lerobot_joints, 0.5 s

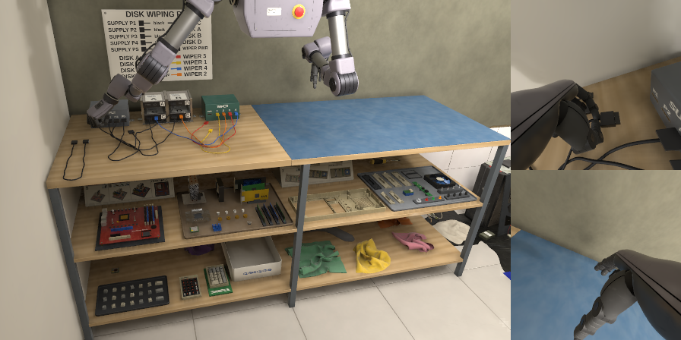R joints -27 6 134 -9 -72 24, 321 -321 188, 0 0 -100, 94 -34 0, 96, tips 15 -12 123, 26 105 124, 5 106 125, -16 106 122, -40 102 103. L joints -15 41 71 4 -62 118, 278 690 46, 18 3 -98, 30 -95 2, 0, tips 16 -38 108, 21 -50 110, 5 -45 64, -12 -42 57, -28 -40 52. Torso joints 664. Base. Camera -1469 485 736, 85 -25 -47, -26 -96 3
{"right_j1.pos": -26.9, "right_j2.pos": 6.1, "right_j3.pos": 133.7, "right_j4.pos": -9.3, "right_j5.pos": -72.5, "right_j6.pos": 24.3, "right_grip.pos": 100, "right_thumb_x.pos": 15.0, "right_thumb_y.pos": -12.0, "right_thumb_z.pos": 123.1, "right_index_x.pos": 25.9, "right_index_y.pos": 105.4, "right_index_z.pos": 124.4, "right_middle_x.pos": 5.0, "right_middle_y.pos": 106.3, "right_middle_z.pos": 125.3, "right_ring_x.pos": -16.1, "right_ring_y.pos": 106.2, "right_ring_z.pos": 121.7, "right_little_x.pos": -39.7, "right_little_y.pos": 102.0, "right_little_z.pos": 103.2, "left_j1.pos": -14.5, "left_j2.pos": 40.6, "left_j3.pos": 71.3, "left_j4.pos": 3.8, "left_j5.pos": -62.1, "left_j6.pos": 117.8, "left_grip.pos": 0, "left_thumb_x.pos": 15.7, "left_thumb_y.pos": -37.8, "left_thumb_z.pos": 108.3, "left_index_x.pos": 21.1, "left_index_y.pos": -50.2, "left_index_z.pos": 109.6, "left_middle_x.pos": 5.0, "left_middle_y.pos": -44.8, "left_middle_z.pos": 64.0, "left_ring_x.pos": -11.7, "left_ring_y.pos": -42.4, "left_ring_z.pos": 56.8, "left_little_x.pos": -27.6, "left_little_y.pos": -39.6, "left_little_z.pos": 51.7, "t1.pos": 663.6, "forward.pos": 0.0, "left.pos": 0.0, "turn_left.pos": 0.0}

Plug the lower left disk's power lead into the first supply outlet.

{"right_j1.pos": -26.8, "right_j2.pos": 6.0, "right_j3.pos": 133.7, "right_j4.pos": -9.3, "right_j5.pos": -72.5, "right_j6.pos": 24.3, "right_grip.pos": 100, "right_thumb_x.pos": 15.0, "right_thumb_y.pos": -12.0, "right_thumb_z.pos": 123.1, "right_index_x.pos": 25.9, "right_index_y.pos": 105.4, "right_index_z.pos": 124.4, "right_middle_x.pos": 5.0, "right_middle_y.pos": 106.3, "right_middle_z.pos": 125.3, "right_ring_x.pos": -16.1, "right_ring_y.pos": 106.2, "right_ring_z.pos": 121.8, "right_little_x.pos": -39.7, "right_little_y.pos": 102.0, "right_little_z.pos": 103.2, "left_j1.pos": -10.0, "left_j2.pos": 40.5, "left_j3.pos": 63.6, "left_j4.pos": 4.0, "left_j5.pos": -60.4, "left_j6.pos": 117.4, "left_grip.pos": 0, "left_thumb_x.pos": 16.7, "left_thumb_y.pos": -44.0, "left_thumb_z.pos": 105.8, "left_index_x.pos": 21.1, "left_index_y.pos": -42.8, "left_index_z.pos": 105.1, "left_middle_x.pos": 5.0, "left_middle_y.pos": -44.8, "left_middle_z.pos": 62.7, "left_ring_x.pos": -11.7, "left_ring_y.pos": -43.4, "left_ring_z.pos": 55.6, "left_little_x.pos": -27.7, "left_little_y.pos": -39.8, "left_little_z.pos": 51.1, "t1.pos": 663.6, "forward.pos": 0.1, "left.pos": 0.0, "turn_left.pos": 0.0}
